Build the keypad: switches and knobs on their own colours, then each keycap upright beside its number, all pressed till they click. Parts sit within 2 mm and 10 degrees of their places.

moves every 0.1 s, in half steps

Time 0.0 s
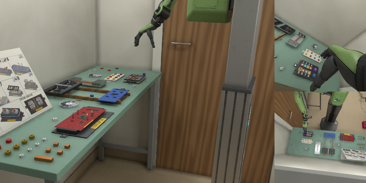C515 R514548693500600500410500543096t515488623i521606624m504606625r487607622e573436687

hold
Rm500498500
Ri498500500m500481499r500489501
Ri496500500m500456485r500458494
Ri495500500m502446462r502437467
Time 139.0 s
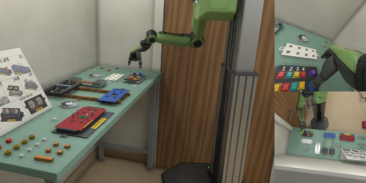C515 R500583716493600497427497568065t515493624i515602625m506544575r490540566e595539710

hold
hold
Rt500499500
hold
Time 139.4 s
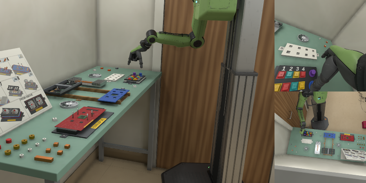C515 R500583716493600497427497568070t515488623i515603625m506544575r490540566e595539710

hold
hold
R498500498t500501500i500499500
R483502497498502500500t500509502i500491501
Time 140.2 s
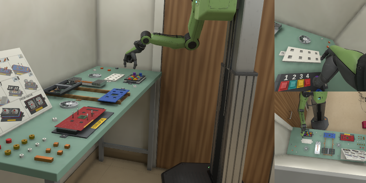C515 R491586715494600493429501571044t515507621i515588624m506544575r490540566e587541705

Rt501511484i501489482
Rt501512488i501491486
Rt501512494i501491494
R498500500i501490499
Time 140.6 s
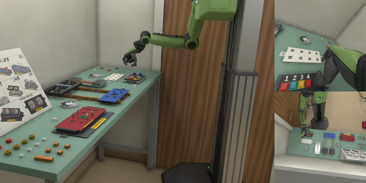C515 R491586715494600493429501571021t517522607i516573608m506544575r490540566e586541704

R498500500t501503499i501495499
R500500500i501495500
Rt500499500 B500500497
Rt500502500 B500500485
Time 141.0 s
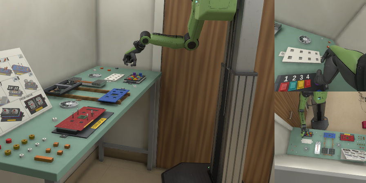C515 R491586715494600493430501571017t517523606i518567608m506544574r490540566e586541704

Rt500504500 B500500467
R502500502t500502499i500498499m500500499 B500500451
Rt500501500i499500500m500500499 B500500441
R502500502i500499500 B500500438
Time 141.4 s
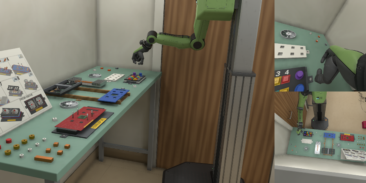C515 R506586733493600494441501581013t517526606i517566608m506543574r490540566e597541707

Rt500501500i500501500m500500501 B500500442
Rt500501500 B500500452
B500500467
R498500498 B501500486
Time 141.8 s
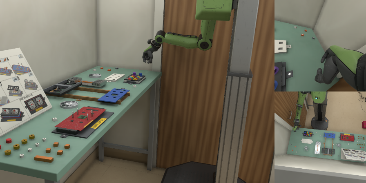C515 R521586745492600495452501588012t517527606i517567608m506543575r490540566e609541708

B509500498
B523500502
R494502501 B537500501
B545500501
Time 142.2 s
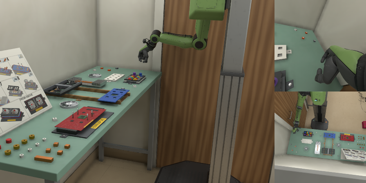C515 R510586748492600495452500588012t517527606i517567608m506543575r490540566e601541710

B542500500
B530500500
B513500500
B501500507
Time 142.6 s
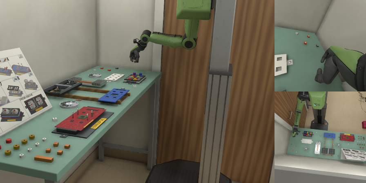C515 R498586751493600495452501588012t517527606i517567608m506543575r490540566e587541714

B498500520
R500498498 B499500535
B500500547
R492502499 B500500557
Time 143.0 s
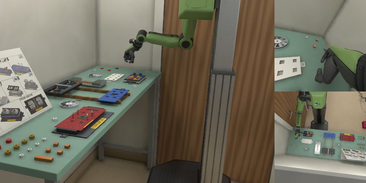C515 R486586740493600494442501582012t517527606i517567608m506543575r490540566e580541713

B500500566
B500500571
B500500573
B500500572
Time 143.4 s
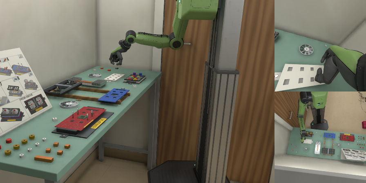C515 R466586715494600492426501567012t517527606i517567608m506543575r490540566e563541710

B500500569
B500500563
B500500553
B500500542
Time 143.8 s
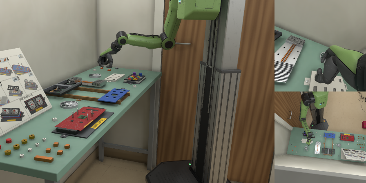C515 R453586692496600492415501553012t517527606i517567608m506543575r490540566e549541704

B500500530
B500500516
R502500502
hold
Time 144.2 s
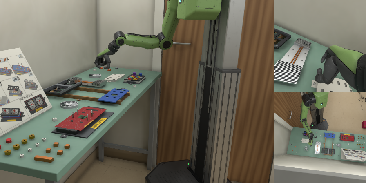C515 R450586686496600492413501549012t517527606i517567608m506543575r490540566e545541702

hold
hold
hold
R492492522508500499500
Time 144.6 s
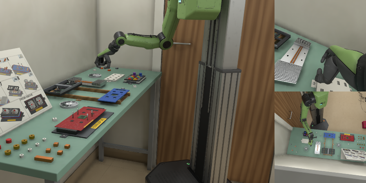C515 R450586687496600492413501549012t517527606i517567608m506543575r490540566e545541702

R485484550515502495500
R473478578521504490500
R465474602526506487500
R460472617528510485500
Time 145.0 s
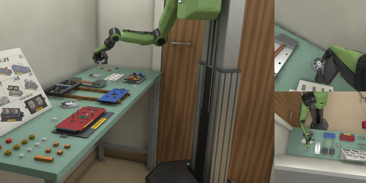C515 R444581706504600509415499553012t517527606i517567608m506543575r490540566e537537708

R459472623523516484500
R459470625519520482500
R461468625515522483500
R462468627510522488500
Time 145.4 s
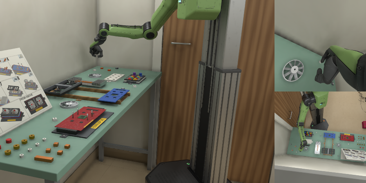C515 R437575730518596519423502563012t517527606i517567608m506543575r490540566e522527712

R464468626507522495500
R467464622504518501500
R470460615503514506500
R479464587503510508500
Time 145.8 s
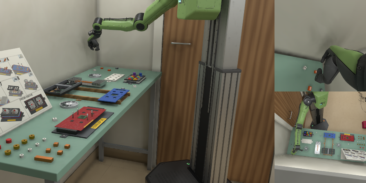C515 R429567759522596519433500574012t517527606i517567608m506543575r490540566e508515714

R488468555503506508500
R494482523
R499492506
R500498500500500502500
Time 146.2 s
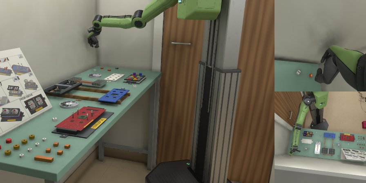C515 R428564764519596520434498575012t517527606i517567608m506543575r490540566e506510716

hold
hold
R502506498500500500500e502508500
R502518498e502520500
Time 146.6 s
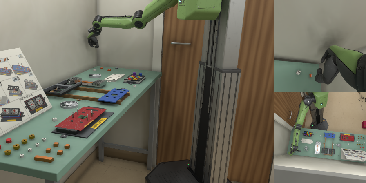C515 R428565764519596520435497576012t517527606i517567608m506543575r490540566e506511716

R500532500e500532500
R498544500e500540500
R498552500e500544498
R500552498e500546498
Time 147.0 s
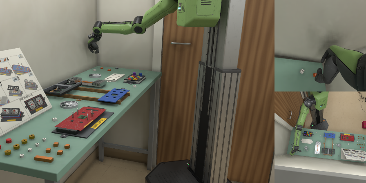C515 R428575764519596520434498575012t517527606i517567608m506543575r490540566e506519716

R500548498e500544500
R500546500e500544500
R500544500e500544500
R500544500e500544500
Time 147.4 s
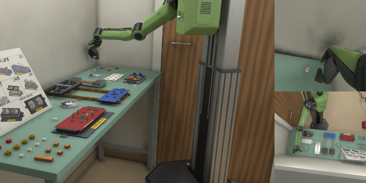C515 R428586764519596520434497575012t517527606i517567608m506543575r490540566e506530716

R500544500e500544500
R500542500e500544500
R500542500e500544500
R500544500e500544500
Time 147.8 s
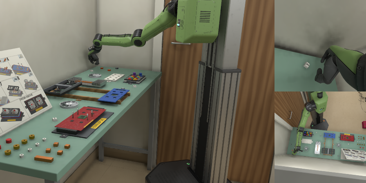C515 R428595764519596520434497575012t517527606i517567608m506543575r490540566e506539716

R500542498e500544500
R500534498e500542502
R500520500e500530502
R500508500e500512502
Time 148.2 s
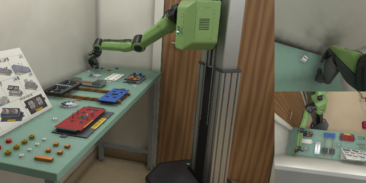C515 R428602764519596520435497576012t517527606i517567608m506543575r490540566e506548716

hold
hold
R502480502502502498500
R504458509503504495500
